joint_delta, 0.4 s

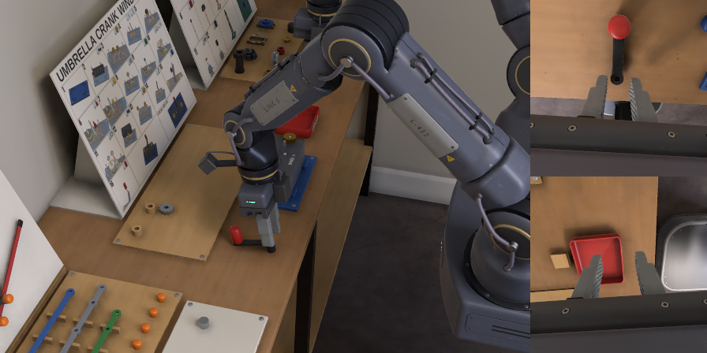R joints 19 32 6 89 -27 57 -91, 493 -353 110, 0 0 -100, -100 -3 0, 38. L joints -17 52 -7 92 -15 51 24, 465 98 32, -16 0 -99, 0 -100 0, 26. Torso joints 464. Base. Camera 147 1218 1010, 23 -77 -59, -96 -29 1

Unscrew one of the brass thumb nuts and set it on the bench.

L485476566484406563271507 B500500500
